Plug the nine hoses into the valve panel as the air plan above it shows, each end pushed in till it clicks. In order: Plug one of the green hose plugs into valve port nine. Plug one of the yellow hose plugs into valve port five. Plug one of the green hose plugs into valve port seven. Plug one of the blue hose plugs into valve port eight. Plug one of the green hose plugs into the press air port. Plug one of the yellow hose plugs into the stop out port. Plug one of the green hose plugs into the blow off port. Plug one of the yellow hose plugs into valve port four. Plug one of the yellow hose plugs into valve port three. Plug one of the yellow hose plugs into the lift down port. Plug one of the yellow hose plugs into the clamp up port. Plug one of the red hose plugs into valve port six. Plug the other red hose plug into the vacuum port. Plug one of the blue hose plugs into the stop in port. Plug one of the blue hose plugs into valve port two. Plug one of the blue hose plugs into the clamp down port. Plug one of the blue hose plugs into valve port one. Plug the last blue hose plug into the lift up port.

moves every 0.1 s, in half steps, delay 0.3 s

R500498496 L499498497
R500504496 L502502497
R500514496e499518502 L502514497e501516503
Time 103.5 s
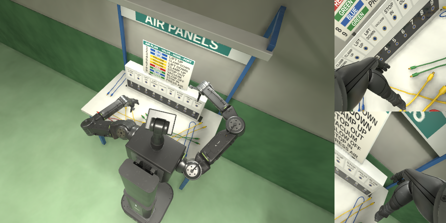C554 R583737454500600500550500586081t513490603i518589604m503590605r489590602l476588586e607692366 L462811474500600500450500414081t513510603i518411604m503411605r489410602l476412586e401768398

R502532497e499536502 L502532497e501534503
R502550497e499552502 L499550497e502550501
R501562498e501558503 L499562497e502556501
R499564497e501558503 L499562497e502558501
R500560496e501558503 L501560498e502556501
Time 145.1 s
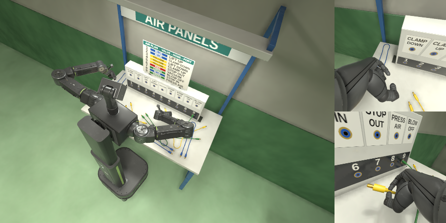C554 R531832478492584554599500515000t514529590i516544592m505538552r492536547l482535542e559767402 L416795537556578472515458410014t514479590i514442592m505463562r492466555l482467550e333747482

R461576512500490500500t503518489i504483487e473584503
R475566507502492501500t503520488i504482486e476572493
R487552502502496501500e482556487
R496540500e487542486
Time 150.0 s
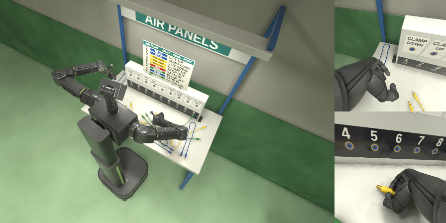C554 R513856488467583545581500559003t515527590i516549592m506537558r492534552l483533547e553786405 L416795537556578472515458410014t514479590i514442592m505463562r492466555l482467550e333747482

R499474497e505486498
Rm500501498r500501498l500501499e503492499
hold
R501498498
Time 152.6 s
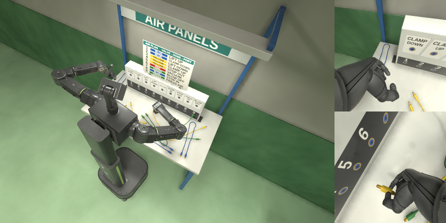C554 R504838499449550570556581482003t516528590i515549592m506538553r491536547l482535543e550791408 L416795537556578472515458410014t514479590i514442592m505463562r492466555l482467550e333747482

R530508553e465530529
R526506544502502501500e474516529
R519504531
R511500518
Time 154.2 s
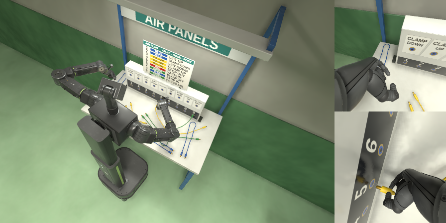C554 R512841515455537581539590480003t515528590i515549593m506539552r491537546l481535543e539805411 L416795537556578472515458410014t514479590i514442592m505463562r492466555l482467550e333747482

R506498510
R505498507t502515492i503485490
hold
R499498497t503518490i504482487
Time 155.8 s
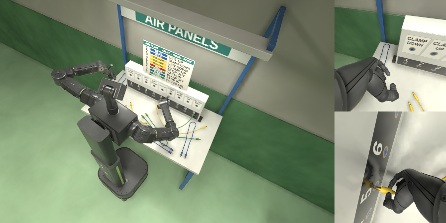C554 R514841517455537581539590480004t514528591i518549593m506538552r491537546l482536542e539805413 L416795537556578472515458410014t514479590i514442592m505463562r492466555l482467550e333747482

R504498505
R505498507
hold
hold
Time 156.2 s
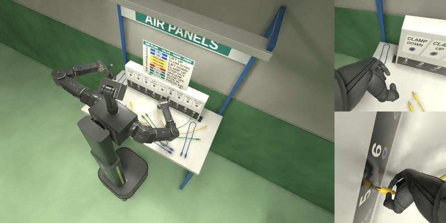C554 R514841517455537581539590480003t514528591i516549593m506538552r491537546l482535542e539805412 L416795537556578472515458410014t514479590i514442592m505463562r492466555l482467550e333747482

R502498501t503516492i502484489
Rt503518490i503482487
Rt504520489i504480485
Rt505522487i505478483
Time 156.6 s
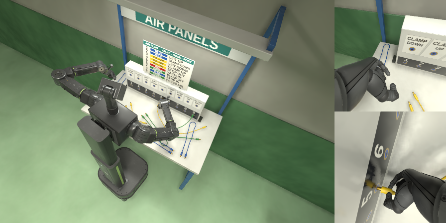C554 R515841517455537581539590480003t513528590i516549593m506538553r491537546l482535542e539804413 L416795536556578472515458410014t514479590i514442592m505463562r492466555l482467550e333747482

Rt505524485i506477481
R502496501
R503494502
R503492502
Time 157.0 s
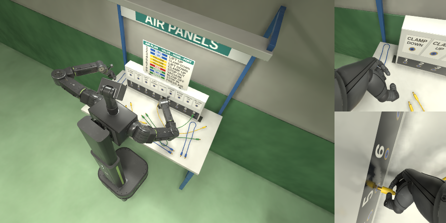C554 R515841517455537581539590480003t513528590i515549593m506538553r491537546l482535542e539804413 L416795536556578472515458410014t514479590i514442592m505463562r492466555l482467550e333747482

R505492503
R506492506
R507494508
hold
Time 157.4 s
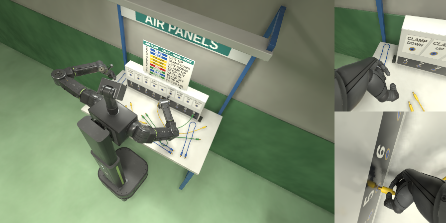C554 R515840518455538581539590480003t513528591i515549593m506538553r491537546l482535542e539804413 L416795536556578472515458410014t514479590i514442592m505463562r492466555l482467550e333747482

hold
hold
hold
R500500500r500500501
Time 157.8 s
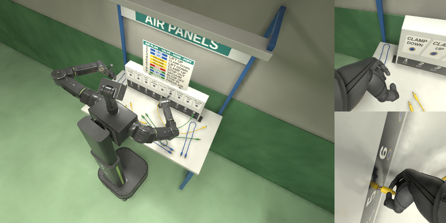C554 R515840518455538581539590480002t513528591i515549593m506538553r491537546l482535542e538804414 L416795536556578472515458410014t514479590i514442592m505463562r492466555l482467550e333747482

R497502498t503517490i504483488m500500503l500500502
R494502494t502505497i501495495m500498506r500499504l501499503
R491502491t501497499i500504498m500500506r500498507l500499505
R490502485t501496500i500505499m500500505r500498504l500499504
R487502481t500496500i499505499m500500502r500500502l500499503
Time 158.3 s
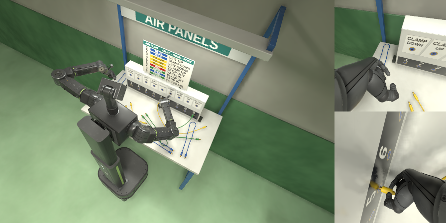C554 R515840518455537581539590480003t513528591i515549593m506537554r491536547l482535543e538804414 L416795537556578472515458410014t514479590i514442592m505463562r492466555l482467550e333747482

Rm500500503r500500502l500500503
Rt500499500i500501500l500500504
R497498496i500499500l500500504
R499498497t500502500i500498500r500499501l501499502
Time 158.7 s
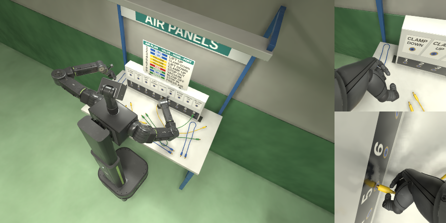C554 R514841517455537581539590480009t514524590i515555591m506537560r491535553l482533548e538805413 L416795537556578472515458410014t514479590i514442592m505463562r492466555l482467550e333747482

Rt500505500i500495500l500499499
hold
Ri500495500l500500499
Ri501495500
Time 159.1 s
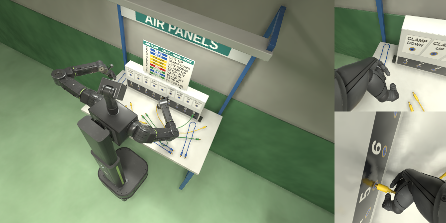C554 R513841516455538581539590480008t514525590i515554591m506537562r492534555l482533552e538805412 L416795537556578472515458410014t514479590i514442592m505463562r492466555l482467550e333747482

Rt500501500i501495500
Rt500498500i500499500
Rt501507496i501493496m500500499r500500499l500501499
Rt502513493i503488492m500500497r500500497l501500498
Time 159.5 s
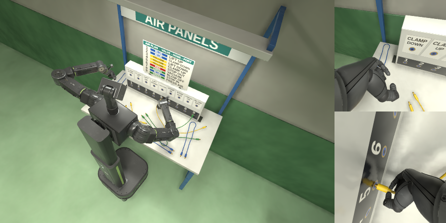C554 R513841516455537581539590480002t514528591i515548592m506537562r492534555l482532550e539805412 L416795537556578472515458410014t514479590i514442592m505463562r492466555l482467550e333747482

Rt501511495i502490495l501500498
Ri502490495m500500497l501500498
R502498501m500500497r500500498l501500498
R503496506t501511494i502489494r500500498l500500498
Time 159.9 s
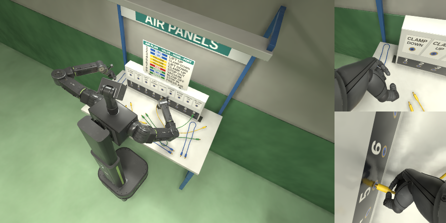C554 R513841516455537581539590480001t514528590i515547591m506537561r492534554l482533549e538805412 L416795537556578472515458410014t514479590i514442592m505463562r492466555l482467550e333747482

R507494513t501511495i502490495m500500497r500500498l500500498
R509494517t502513493i502488493r500500498l500500498
R512494520t502514492i503487492m500500498r500500498
R513496521t502516491i503485491m500500498r500501498l500501498
R513496521t503518489i504484489
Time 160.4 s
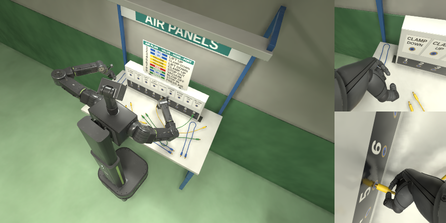C554 R513841516455538581539590480001t514528591i516547592m506537556r492533551l482533546e538805413 L416795536556578472515458410014t514479590i514442592m505463562r492466555l482467550e333747482

Rt503519488i504482488m500501498
Rr500501499l500501499
hold
hold
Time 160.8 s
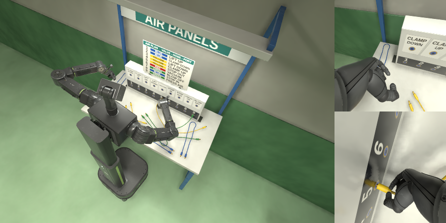C554 R514840517455538581539590480000t514530590i516546591m506537554r492534548l482534544e538805414 L415795536556578473514458410014t514479590i514442592m505463562r492466555l482467550e333747482

R503496504t503515491i503485491m500500501
R500496496t501506496i501495496m500499504r500500502l500500502
R503494490t500494500i499507500m500498507r500499504l501498506
R508492486t500490501i499511501m500500506r500498505l500499504
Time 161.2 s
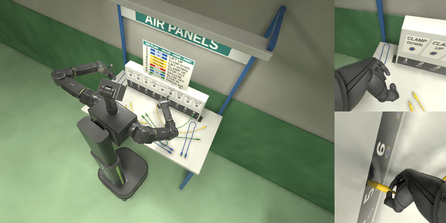C554 R514840518455538581539590479000t514531590i516547591m506538552r492535547l482535543e538804414 L415795536556578473514458410014t514479590i514442592m505463562r492466555l482467550e333747482

R513490473t500489502i498512501m500500504l500499503
R514486459t500493501m499500504r500499503l500500503e522492469
R502486439t500498500i500502500l500500502e527494451
R489488421501498498500i500499500m500500502
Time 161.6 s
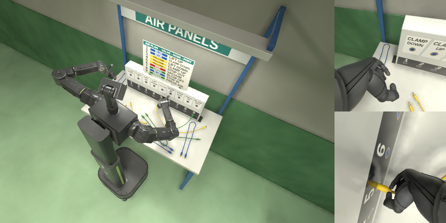C554 R515840517455538581539590480005t514526590i515552591m506536559r492534551l482533547e539805413 L416795537556578472515458411014t514479590i514442592m505463562r492466555l482467550e333747482

R477490409497496496500t500501499r500501501
R473488405496492491500
R482480421492482482500r500501501
R493474439489470471500
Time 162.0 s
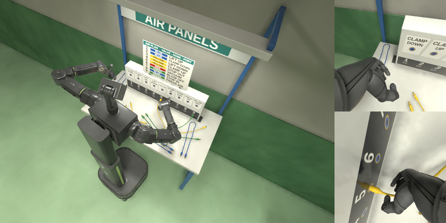C554 R515838509455537581539590480015t514520591i514559592m505536562r492533554l482533550e543804405 L416795537556578472515458410014t514479590i514442592m505463562r492466555l482467550e333747482

R499472461486460460500
R499474474487454454500e528448523
R487482479489452450500e532432536
R474490481493452448500e533422544
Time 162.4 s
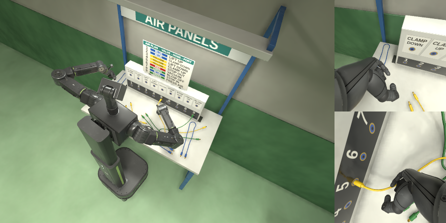C554 R512835495452545576549585481014t514521590i514558592m505536563r492534555l482533550e547802396 L416795536556578472514458410014t514479590i514442592m505463562r492466555l482467550e333747482

R459504479497452448500e519438547
R448516478500450447500e502468545
R439530477504450447500e487498539
R438540476509450448500e481516533
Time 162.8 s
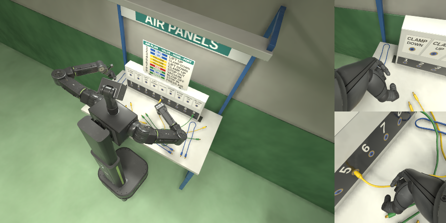C554 R511832491449561561572569491014t514521590i514558592m505536563r492534555l482533550e552792401 L416795537556578472515458410014t514479590i514442592m505463562r492466555l482467550e333747482

R440546476514452451500e479524525
R446548477518452452500
R458548477521454454500e482534499
R465544476523456460500
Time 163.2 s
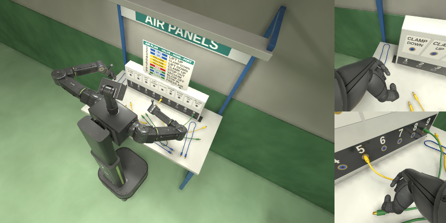C554 R501837486457577547590540518014t514521590i514558592m505536563r492534555l482533550e551789408 L416795537556578472515458410014t514479590i514442592m505463562r492466555l482467550e333747482

R477536480519464470500
R485524485514474478500
R494514490510484487500
hold
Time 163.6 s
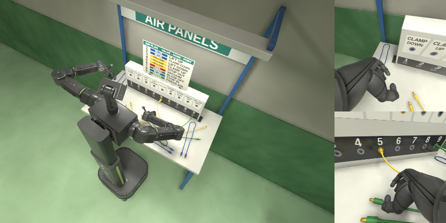C554 R494845483465582545589514543014t514521590i514558592m505536563r492534555l482533550e548794409 L416795537556578472515458410014t514479590i514442592m505463562r492466555l482467550e333747482

hold
hold
hold
hold
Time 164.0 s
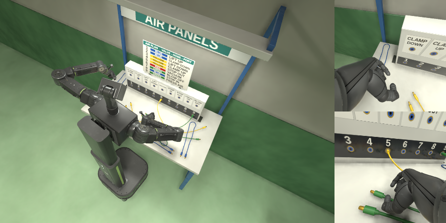C554 R492849481469583547582499557014t514521590i514558592m505536563r492534555l482533550e547796407 L416795537556578472515458410014t514479590i514442592m505463562r492466555l482467550e333747482

hold
R501500498
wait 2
R496510507491502511500
R492520518483502522500
R486530529478502531500
R488534530477500533500e494494522
R492532523484500525500e495496518
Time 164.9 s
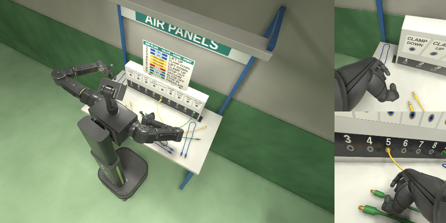C554 R491850482466583545582503557014t514521590i514558592m505536563r492534555l482533550e547796407 L416795536556578472515458410014t514479590i514442592m505463562r492466555l482467550e333747482

R499526513e497498510
R508516507498500503500
R511506504503500499500
R507504499506500494500
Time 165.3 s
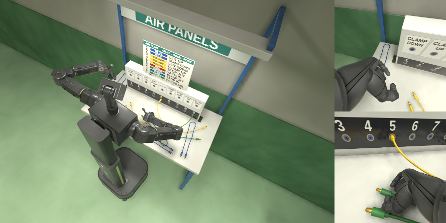C554 R489856487453581535580523555014t514521590i514558592m505536563r492534555l482533550e546796411 L416795537556578472515458410014t514479590i514442592m505463562r492466555l482467550e333747482

R502504497507500492500
R498504495r499500501
Rt500500501
hold
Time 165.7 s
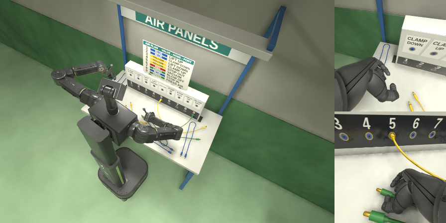C554 R490857488453581536580523555013t514521590i514557591m505536563r492534555l482533550e546796411 L416795536556578472515458410014t514479590i514442592m505463562r492466555l482467550e333747482

Ri500498501
Ri501496501
hold
Rt500500499i500495500
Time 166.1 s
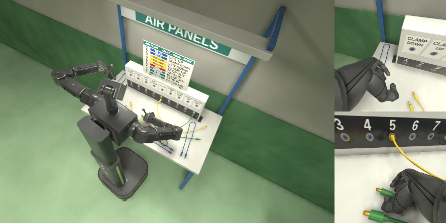C554 R490857487455581537581519555014t514521591i514557591m505536563r491533556l482533550e545797410 L416795536556578472515458410014t514479590i514442592m505463562r492466555l482467550e333747482

Ri500495500r501500500
Ri500495500
Ri501495500
Ri501495500
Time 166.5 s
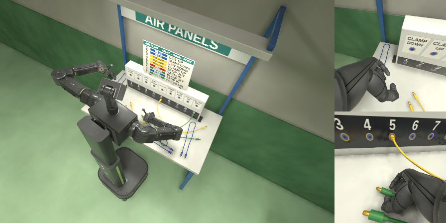C554 R490857487455581537581519555011t514521591i515552592m505536563r491533556l482533550e545797411 L416795537556578472515458410014t514479590i514442592m505463562r492466555l482467550e333747482

Ri501495500
Rt500504499i500497498
Rt501513496i502490493m500500498r500500498l501500499
Rt502521491i504484486m500500497l501500498
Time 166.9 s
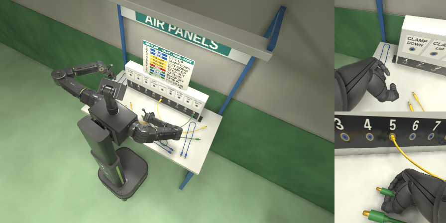C554 R490857487455582537581519555008t514521590i516546592m505536563r492533556l482533550e545797411 L416795537556578472515458410014t514479590i514442592m505463562r492466555l482467550e333747482

R498500495t502522488i505480483r500500497
R499492497t502523487i505478482m500500497l500500498
R499480497m500500497r500500498l500500498
R499460497t502522486i505477480r500500498
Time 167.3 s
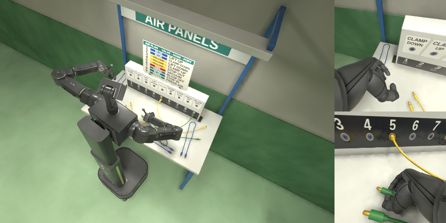C554 R490857487455581537581519555005t515524591i516546592m506537560r492533554l482533548e545797411 L416795536556578472515458410014t514479590i514442592m505463562r492466555l482467550e333747482

R500446496t502518489i505480484m500500497r500500498l500500498e512474507
R502446497t501513492i504483488r500500498
R501458498t500510494i503485490m500500497r500500498l500501498
R501474498t500509494i503486490r500500498
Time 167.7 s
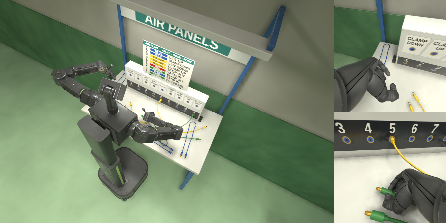C554 R490853487455581537581520555004t515525592i516546593m506537557r492533551l482533546e546796410 L416795537556578472515458410014t514479590i514442592m505463562r492466555l482467550e333747482

Rm500500498r500501498l500501498
Rm500501499
Rm500501499l500501499
hold
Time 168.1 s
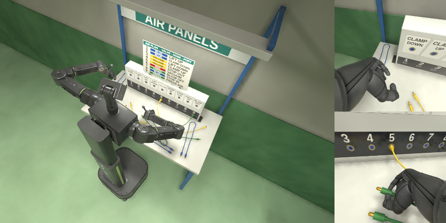C554 R490847487455581537581519555004t515525591i516547593m506537554r492533549l482534544e548792411 L416795537556578472515458410014t514479590i514442592m505463562r492466555l482467550e333747482

Rr500501499
R506494497499504502500
R517486494496510503500
R539474488492520509500
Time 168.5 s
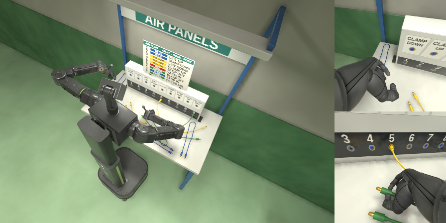C554 R490847487455581537581520555005t515525591i516547593m506538553r492534548l482535543e548792411 L416795537556578472515458410014t514479590i514442592m505463562r492466555l482467550e333747482

R564460481488534516500r499501500e528470467
R588456478486544524500e534462452
R607458477486552529500t500510494i503485489e534460443
R615470480487556532500t501513493i504483488e530466439
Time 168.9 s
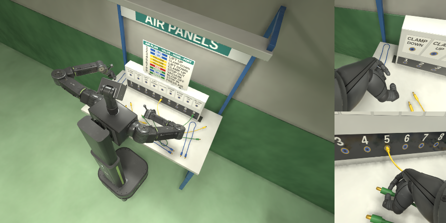C554 R494844486455581538584524549005t515525591i516547593m506538553r492535547l482535543e549791410 L416795537556578472515458410014t514479590i514442592m505463562r492466555l482467550e333747482

R617482483490558534500t501515491i504481485e524472440
R615494487492558535500t501517489i505480483
R609502490495558534500t502519488i506478481
R602508491499558534500t502521486i506477479
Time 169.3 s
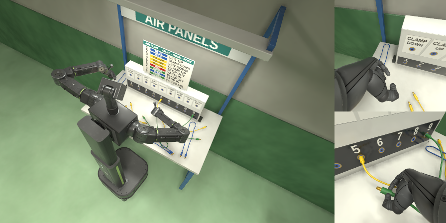C554 R511838483455577546589541519005t515525591i515546593m506538553r491536547l482535543e555785401 L416795537556578472515458410014t514479590i514442592m505463562r492466555l482467550e333747482

R593510490502558533500
R585512492505556532500
R574512498507550529500
R565510511508540523500
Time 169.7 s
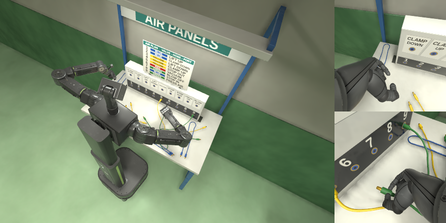C554 R530838482457569559580559489004t515525591i515546593m506538553r491536547l482535543e558782392 L416795537556578472515458410014t514479590i514442592m505463562r492466555l482467550e333747482

R554508526507528516500e498502515
R544506541504516509500
R535506547
R526504544
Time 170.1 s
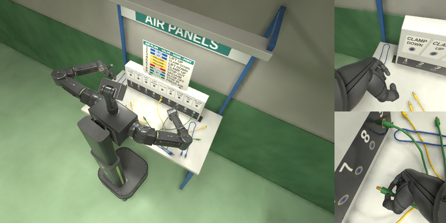C554 R543840484465560572563572471004t515525592i515547593m506538553r491536547l482535543e558783387 L416795536556578472515458410014t514479590i514442592m505463562r492466555l482467550e333747482

R520502534
R513500521
Rt501517489i505480483r500501499
Rt500512492i504483488m500501499l500500499
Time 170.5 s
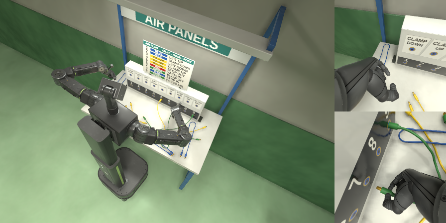C554 R549841492466558574559574469004t515525592i515547593m506538553r491536547l482535543e557784392 L416795537556578472515458410014t514479590i514442592m505463562r492466555l482467550e333747482

Rt499509494i503486490
hold
hold
hold
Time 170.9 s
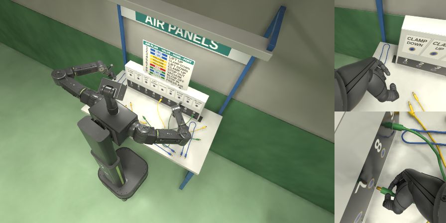C554 R550841494467558574559574469005t515525592i515547594m506538552r491536546l481535542e556784395 L416795536556578472515458410014t514479590i514442592m505463562r492466555l482467550e333747482

hold
hold
hold
R504498500
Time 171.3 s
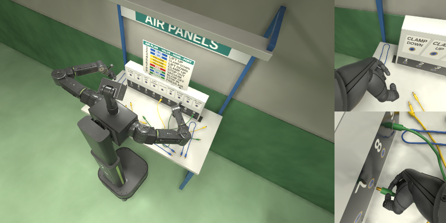C554 R550841494467558574559574469005t514525591i515547593m506539552r491536546l481535542e556784395 L416795537556578472515458410014t514479590i514442592m505463562r492466555l482467550e333747482

R508496502
R510496506
R510496506
R509498508
R507498508
R507498508
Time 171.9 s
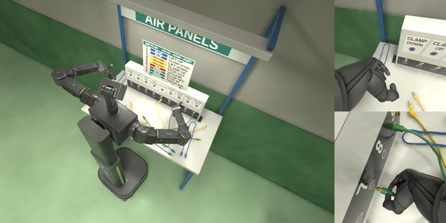C554 R551841494467558574560574469005t514525591i515547593m506539552r491536546l481535542e556784395 L416795537556578472515458410014t514479590i514442592m505463562r492466555l482467550e333747482

R507498508
R507498508
hold
hold
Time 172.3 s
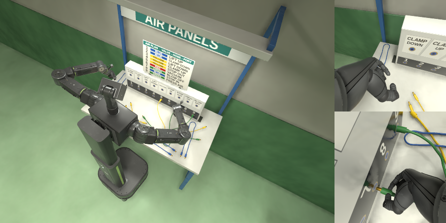C554 R552841496467558574559574469005t514525591i515547593m506539552r491536546l481535542e556784397 L416795537556578472515458410014t514479590i514442592m505463562r492466555l482467550e333747482

hold
hold
R500498500
R503498504i503485489m500499501l500500501
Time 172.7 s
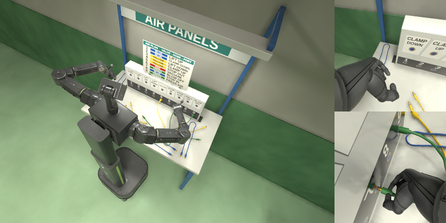C554 R553841497467558574559574469005t514525591i515547593m506539552r491536546l481535542e556784398 L416795536556578472515458410014t514479590i514442592m505463562r492466555l482467550e333747482

R504496505t501512493i504483487
R506496506t501515492i504481485
R506496506t501517490i505479482
R507498508t502519488i506478480l501500500
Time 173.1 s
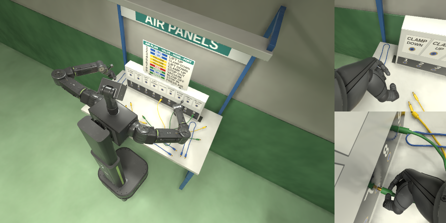C554 R553841497467558574559574469005t514525591i516547593m506538552r491536546l481535542e556784398 L416795536556578472515458410014t514479590i514442592m505463562r492466555l482467550e333747482

Rt503521487i506476478
hold
hold
hold
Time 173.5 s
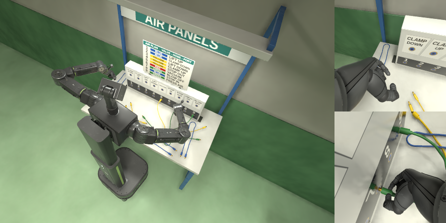C554 R554840498467558574559574469004t513525591i515547593m506538553r491536546l481535543e556784399 L416795536556578472515458410014t514479590i514442592m505463562r492466555l482467550e333747482

R496498503t501511494i503486491
R490500501t500499500i500499500
R488500498i500501500
R486500492t500498500i500502500
